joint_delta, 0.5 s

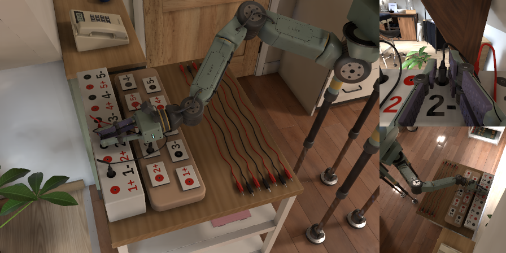R joints 35 106 -110 88 9 -47 -72, 1031 65 125, 99 2 -12, 2 -100 2, 18. Torso joints 618. Base. Camera 1041 749 920, -23 -62 -75, -95 30 4

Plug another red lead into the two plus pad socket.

R517535518574570429493500
